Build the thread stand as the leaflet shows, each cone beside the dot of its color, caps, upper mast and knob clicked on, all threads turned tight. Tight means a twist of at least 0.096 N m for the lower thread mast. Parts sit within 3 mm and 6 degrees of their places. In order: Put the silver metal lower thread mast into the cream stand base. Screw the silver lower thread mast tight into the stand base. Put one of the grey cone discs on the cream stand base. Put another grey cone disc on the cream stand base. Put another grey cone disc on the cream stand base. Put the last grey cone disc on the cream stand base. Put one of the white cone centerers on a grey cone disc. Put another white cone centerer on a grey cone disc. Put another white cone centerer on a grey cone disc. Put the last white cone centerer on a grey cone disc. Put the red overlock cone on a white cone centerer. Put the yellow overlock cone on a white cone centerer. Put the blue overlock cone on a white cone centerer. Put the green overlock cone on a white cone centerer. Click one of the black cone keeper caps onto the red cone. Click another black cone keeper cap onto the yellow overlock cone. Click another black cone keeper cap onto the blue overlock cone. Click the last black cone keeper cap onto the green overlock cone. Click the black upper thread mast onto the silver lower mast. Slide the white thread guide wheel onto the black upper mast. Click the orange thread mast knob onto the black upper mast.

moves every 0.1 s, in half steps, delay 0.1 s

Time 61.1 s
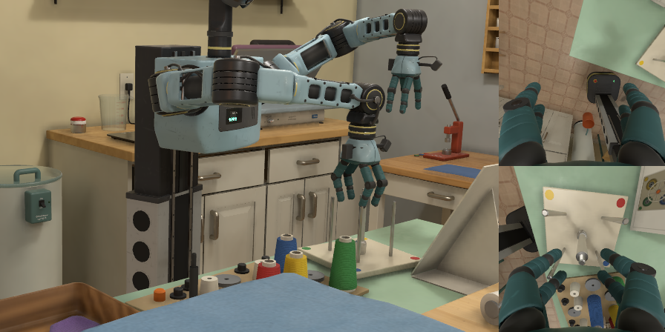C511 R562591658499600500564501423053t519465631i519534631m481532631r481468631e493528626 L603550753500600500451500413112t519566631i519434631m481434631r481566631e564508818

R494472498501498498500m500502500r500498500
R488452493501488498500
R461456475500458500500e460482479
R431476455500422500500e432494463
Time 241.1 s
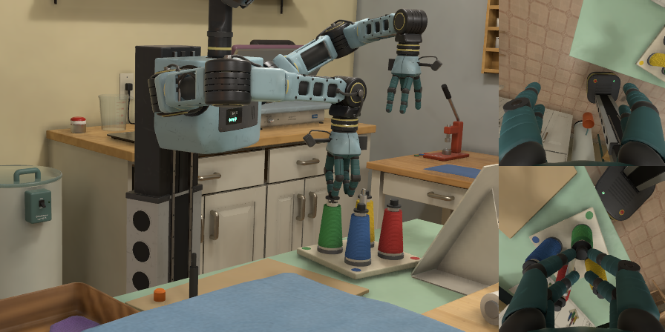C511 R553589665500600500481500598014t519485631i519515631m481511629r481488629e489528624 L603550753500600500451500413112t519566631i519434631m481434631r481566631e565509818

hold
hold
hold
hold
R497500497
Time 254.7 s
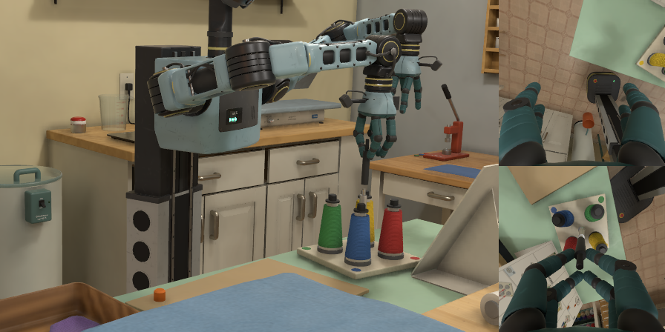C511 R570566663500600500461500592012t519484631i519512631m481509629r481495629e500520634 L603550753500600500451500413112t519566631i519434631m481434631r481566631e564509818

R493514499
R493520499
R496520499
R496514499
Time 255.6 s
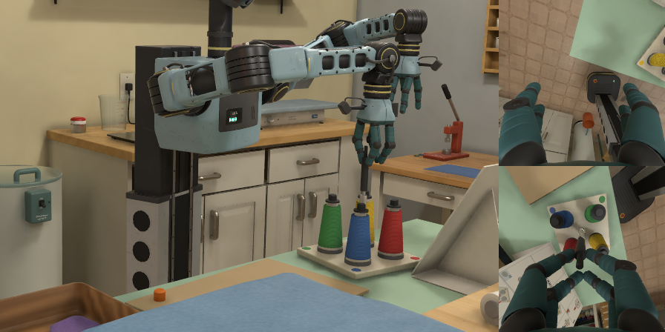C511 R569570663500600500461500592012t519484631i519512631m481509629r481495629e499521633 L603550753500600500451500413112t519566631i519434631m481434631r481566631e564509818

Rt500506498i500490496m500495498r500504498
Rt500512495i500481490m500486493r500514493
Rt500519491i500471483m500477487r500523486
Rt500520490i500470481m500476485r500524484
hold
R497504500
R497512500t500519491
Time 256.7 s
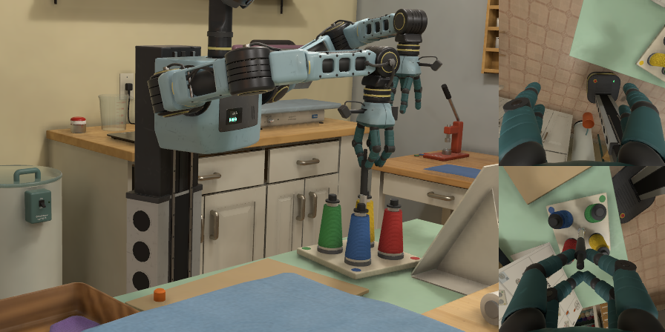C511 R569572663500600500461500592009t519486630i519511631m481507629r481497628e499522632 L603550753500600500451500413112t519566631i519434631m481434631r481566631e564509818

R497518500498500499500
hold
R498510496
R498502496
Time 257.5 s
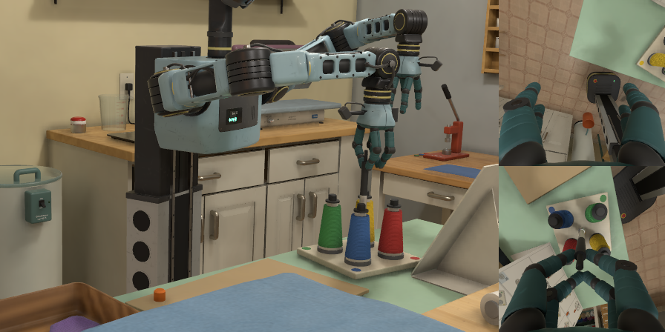C511 R570572663500600499461501592009t519486630i519511630m481507629r481497628e500523633 L603550753500600500451500413112t519566631i519434631m481434631r481566631e565509818

hold
hold
R496498499
hold
hold
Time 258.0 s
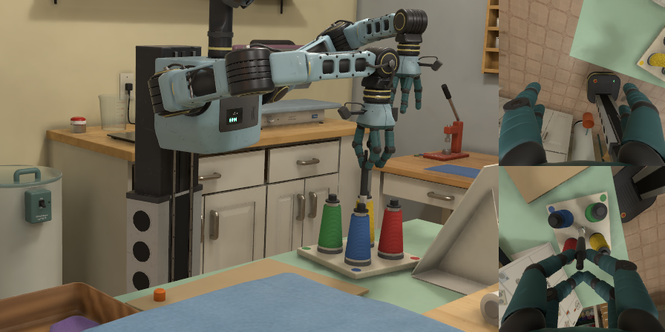C511 R570572663500600500461501592009t519486630i519511630m481507629r481497628e499523632 L603550753500600500451500413112t519566631i519434631m481434631r481566631e564509818

hold
Rt500512495i500481490m500485492r500515491
Rt500502500i500497499m500497499r500503499
Rt500498500i500502500m500502500r500498500
Rt500496500i500503500m500505500r500495500
Rt500492500i500509500m500511501r500488501
Rt500489500i500513499m500514501r500483501
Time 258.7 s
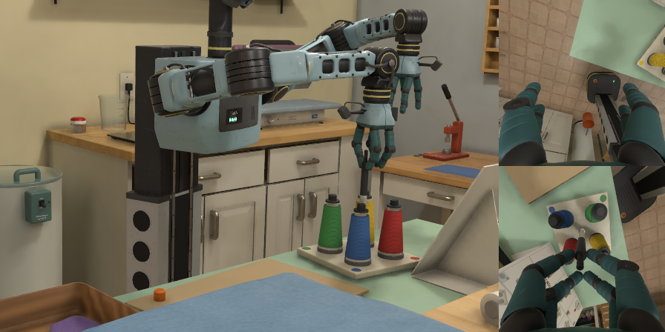C511 R570572663500600499461501592015t519483630i519514631m481510629r481494629e499523632 L603550753500600500451500413112t519566631i519434631m481434631r481566631e564509818

R497500500t500494500i500510500m500512501r500485501
Rt500499501i500505500m500507501r500490501
R497490500t500501501
R496462499m500502501r500497501
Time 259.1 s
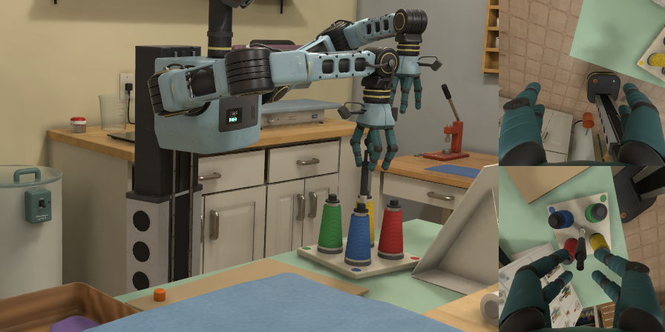C511 R570572663500600499461501592034t519475631i519525631m481523631r481477630e499523632 L603550753500600500451500413112t519566631i519434631m481434631r481566631e564509818

R491432489501502498500
R476408469501506498500
R455414439500512500500
R431452405500520500500e428486452
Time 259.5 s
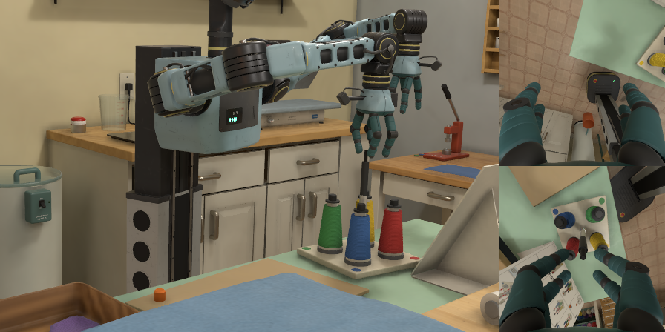C511 R569564662501600500462501592034t519475631i519525631m481525631r481475631e498520632 L603550753500600500451500413112t519566631i519434631m481434631r481566631e564509818

R413498377500524500500e405508436
R403538361500528500500e389526430
R398562357500528503500e382540435
R397572355500528503500e382544445
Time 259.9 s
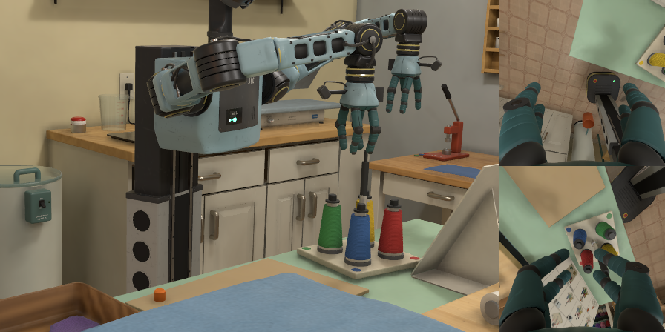C511 R558560646501600500472501596034t519475631i519525631m481525631r481475631e485520624 L603550753500600500451500413112t519566631i519434631m481434631r481566631e564509818

R396576357500528503500
R396576357499528502500
R397576358499530502500
R397576358499530502500
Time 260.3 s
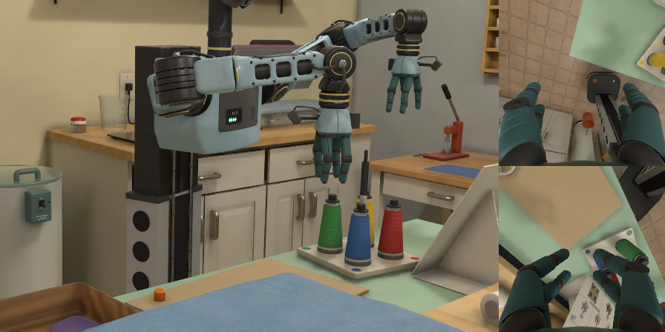C511 R543571623501600500487500599034t519475631i519525631m481525631r481475631e466527616 L603550753500600500451500413112t519566631i519434631m481434631r481566631e564509818

R398576357499530502500
R397576355499528502500
R397576355499528502500e435524503
R396576357499528502500
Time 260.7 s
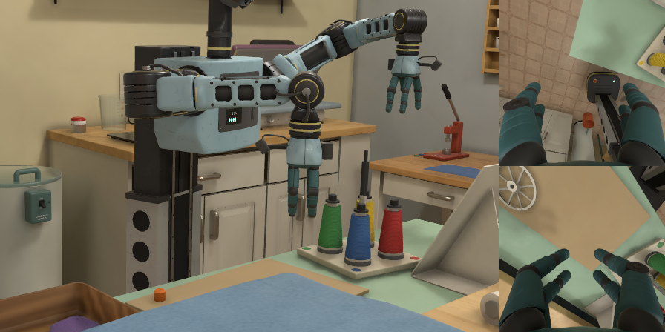C511 R525584598501600501505499600034t519475631i519525631m481525631r481475631e451534614 L603550753500600500451500413112t519566631i519434631m481434631r481566631e565509818

R397574358499530502500
R397574358497528500500
R397576358497528500500
R400576361497528500500
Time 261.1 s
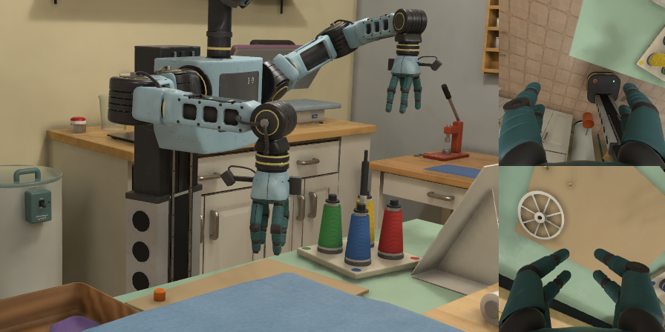C511 R512595579500600501518499598034t519475631i519525631m481525631r481475631e444537614 L602550753500600500451500413112t519566631i519434631m481434631r481566631e565509818

R412578378497526500500
R436576412
R461568447494510500500
R481544476
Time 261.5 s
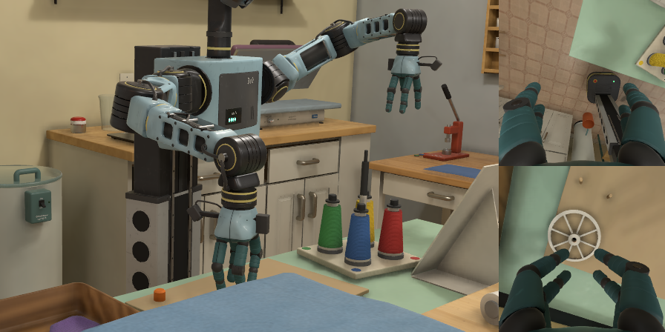C511 R497608558501600502532498595034t519475631i519525631m481525631r481475631e446540614 L602550753500600500451500413112t519566631i519434631m481434631r481566631e565509818

hold
R497506500497502500500
R499502502
R499500502
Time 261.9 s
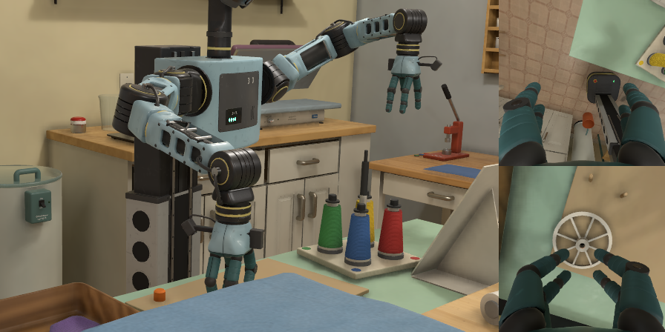C511 R496613556500600500533500594034t519475631i519525631m481525631r481475631e447542614 L602550753500600500451500413112t519566631i519434631m481434631r481566631e565509818

hold
R499504502
R500520503
R500538503
R500548503
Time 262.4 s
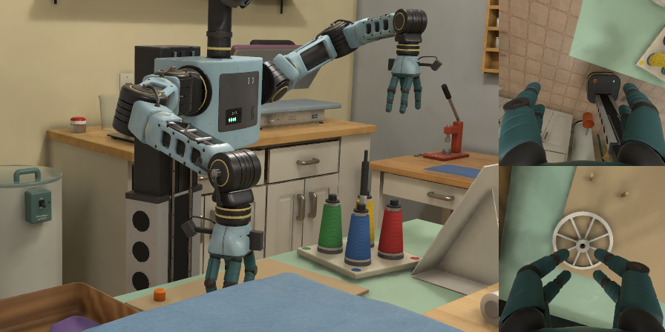C511 R496614556500600500534500594034t519475631i519525631m481525631r481475631e448542614 L602550753500600500451500413112t519566631i519434631m481434631r481566631e565509818

R500546503e521512497
R500532503e517502499
R499516502500500500500e514500499
hold
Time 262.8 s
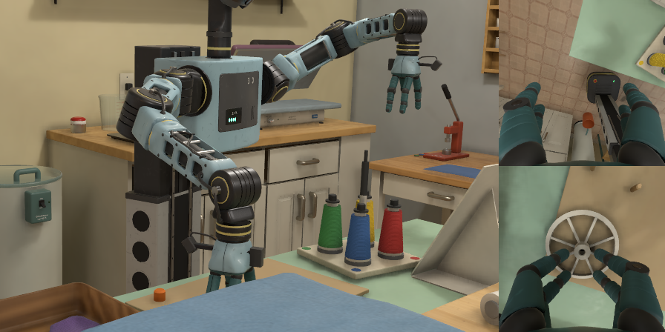C511 R496621556500600500534500594034t519475631i519525631m481525631r481475631e450544614 L603550753500600500451500413112t519566631i519434631m481434631r481566631e565509818

hold
hold
Rt500504500i500498501m500496500r500503500
Rt500511500i500489501m500489500r500511500
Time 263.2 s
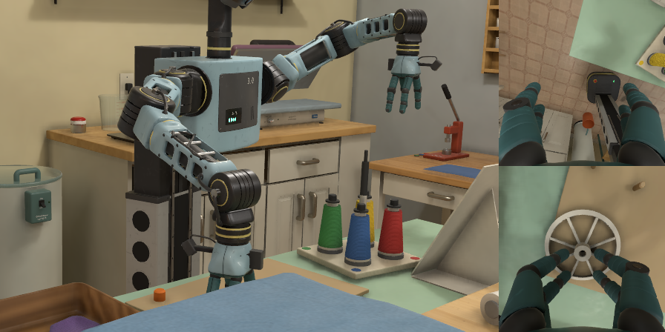C511 R496621556500600500534500594034t519475631i519525631m481525631r481475631e451544614 L602550753500600500451500413112t519566631i519434631m481434631r481566631e565509818

Rt500508500i500491500m500492500r500508500
Rt500504498i500494498m500493498r500507498
R497496503t500505498i500492497m500491497r500508497
R497478503t500506498i500491497m500489496r500510497
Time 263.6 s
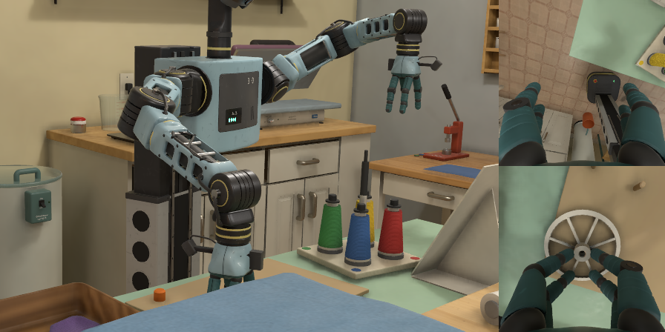C511 R496622556500600500534500594021t519482631i519519631m481518631r481481631e451544614 L603550753500600500451500413112t519566631i519434631m481434631r481566631e565509818

R499450502t500507498i500489496m500488496r500511497
R500412503t500510497i500488496r500508498
R500380503t499512496i500487495m500490496r500506497
R499360504t499513495i500485494r500505497
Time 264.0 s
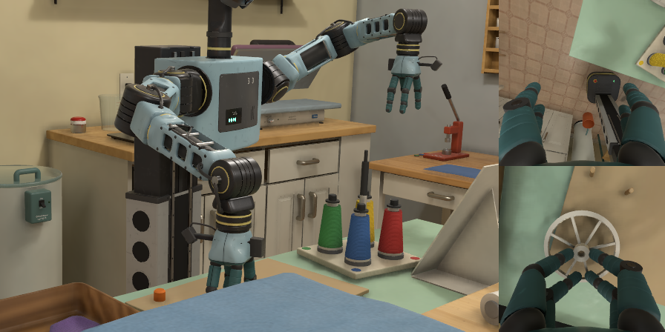C511 R496616556500600500533500594019t519482631i519517631m481512629r481492628e449542614 L602550753500600500451500413112t519566631i519434631m481434631r481566631e565509818

R497352503
R499348504t500511496i500484494m500497499r500503499
R504348508
R518354531502496501500
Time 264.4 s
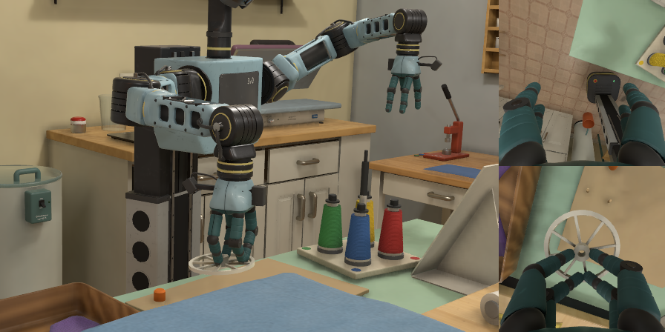C511 R496591556501600500533500594018t519483630i519517631m481509628r481495626e445537614 L602550753500600500451500413112t519566631i519434631m481434631r481566631e565509818

R538366558502492501500e509464502
R560392593500486500500e500468503
R580418620500482500500
R594444640500480500500t500511496m500491496
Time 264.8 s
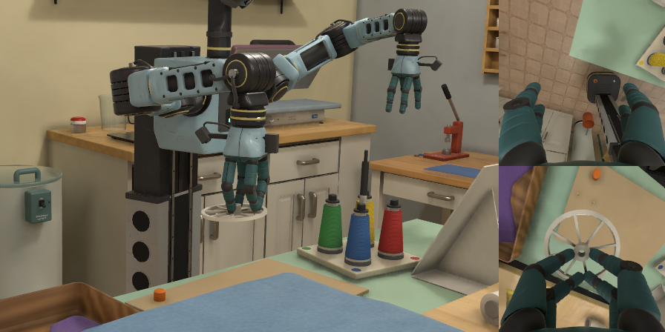C511 R501574562501600500530500595018t519483630i519517631m481510629r481496626e445532614 L602550753500600500451500413112t519566631i519434631m481434631r481566631e565509818

R601460650502478501500
R604472656502478501500
R607476658503476500500
R606478660503476500500e567474501
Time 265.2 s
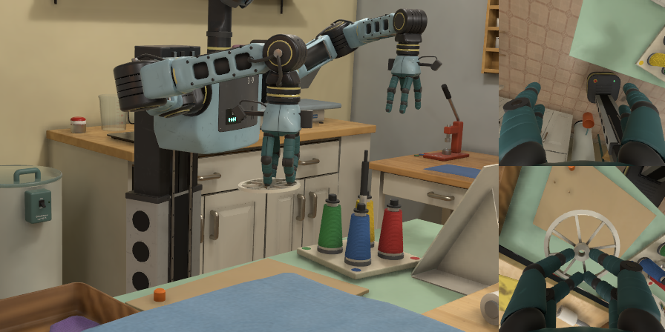C511 R518565586500600498518502598018t519483630i519517631m481508628r481495626e448530614 L603550753500600500451500413112t519566631i519434631m481434631r481566631e565509818

R606476660503476500500e577470505
R606476660503478500500e590466511
R606478660503478500500e601466517
R606478660503478500500e610466525
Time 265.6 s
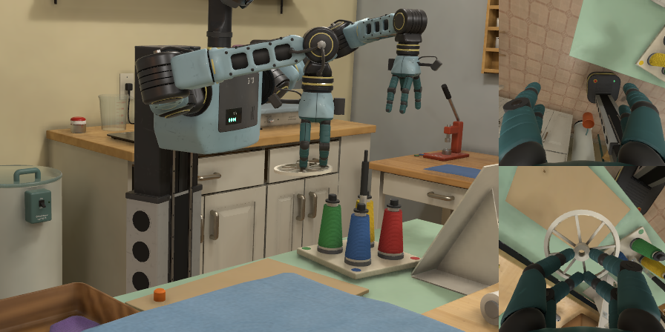C511 R534562610500600499506501600018t519483630i519517631m481508628r481495626e458526615 L603550753500600500451500413112t519566631i519434631m481434631r481566631e565509818

R606478660503476500500e618470534
R606478660503476500500e623470546
R606478660501476498500e624472558
R604478659501478498500e625472572
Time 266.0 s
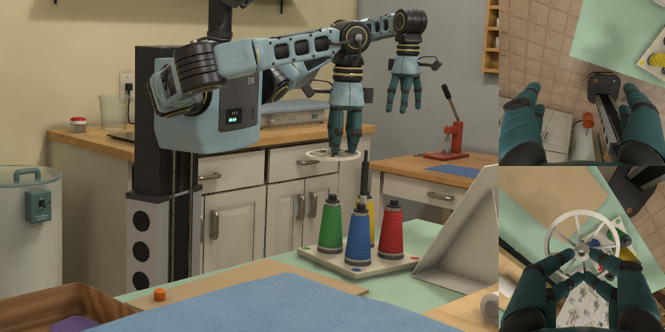C511 R551559634499600499494501600018t519483630i519517631m481508628r481495626e475520619 L603550753500600500451500413112t519566631i519434631m481434631r481566631e565509818

R601480653501478498500e622476582
R585492629501482498500e601486575
R564504598503486497500e573494559
R538510561503490497500e544502537
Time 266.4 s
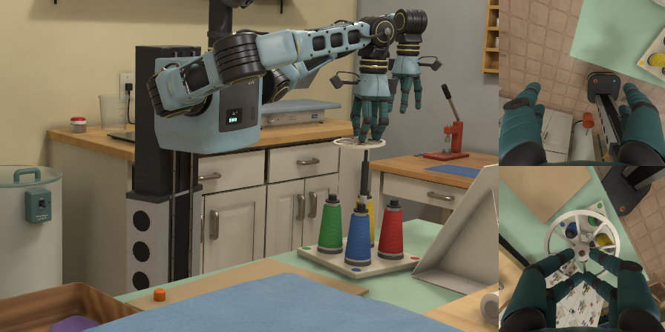C511 R565556654499600499484501599018t519483630i519517631m481508628r481495626e494516631 L603550753500600500451500413112t519566631i519434631m481434631r481566631e564509818

R518510531
Rt499510497i501486495m500495498r500501500
Rt499508497i501489496m500497499r500498501
Ri501489496
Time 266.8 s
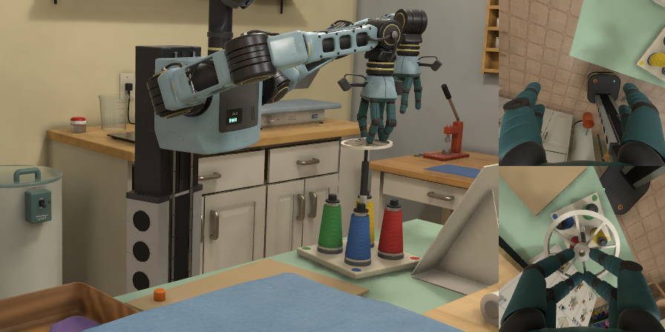C511 R570557662500600500480500598018t519483631i519517631m481508628r481495627e499516635 L603550753500600500451500413112t519566631i519434631m481434631r481566631e564509818

R497498500i501489496
Ri501489496
R496504499
R494514500
R494524500
